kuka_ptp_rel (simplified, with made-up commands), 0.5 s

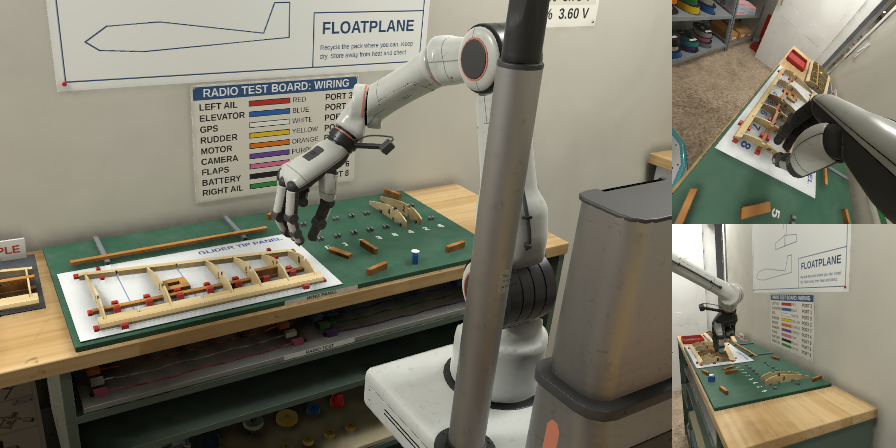R joints 1 8 110 20 81 -132, 507 143 85, -2 6 -100, 2 100 5, 14, tips 21 49 177, 34 84 178, 9 84 178, -14 59 87, -30 56 79. Torso joints 427. Camera -654 720 669, 80 -45 -40, -47 -88 4

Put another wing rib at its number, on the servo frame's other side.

PTP_REL {A1 10.31, A2 8.05, A3 -12.29, A4 -8.20, A5 11.85, A6 -9.61}
GRIP(14.9)
SET_ring({ring_x 0.3, ring_y -1.7, ring_z 2.8})
SET_little({little_x 0.3, little_y 0.2, little_z 2.0})
